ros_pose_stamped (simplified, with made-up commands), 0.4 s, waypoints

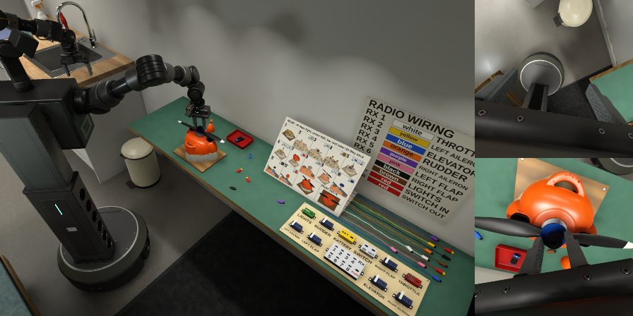R 95 -698 173, 0 0 -100, 29 96 0, 34. L 484 -41 289, 0 0 -100, 0 -100 0, 110. Base. Camera -1130 -772 1113, 72 -7 -69, -9 -100 0
right_pose: {position: {x: 0.0952, y: -0.6981, z: 0.1725}, orientation: {x: 0.148, y: 0.989, z: 0.000, w: 0.002}}
right_gripper: {position: 0.0338}
left_pose: {position: {x: 0.4836, y: -0.0409, z: 0.2892}, orientation: {x: -1.000, y: 0.000, z: 0.000, w: 0.000}}
left_gripper: {position: 0.1100}
base: {forward: 0.0000, left: 0.0000, turn_left: 0.000}

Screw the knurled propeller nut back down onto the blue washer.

right_pose: {position: {x: 0.0954, y: -0.6981, z: 0.1729}, orientation: {x: 0.149, y: 0.989, z: -0.001, w: -0.002}}
right_gripper: {position: 0.0278}
left_pose: {position: {x: 0.4838, y: -0.0408, z: 0.2892}, orientation: {x: -1.000, y: 0.000, z: 0.000, w: 0.000}}
base: {forward: 0.0000, left: 0.0001, turn_left: 0.000}
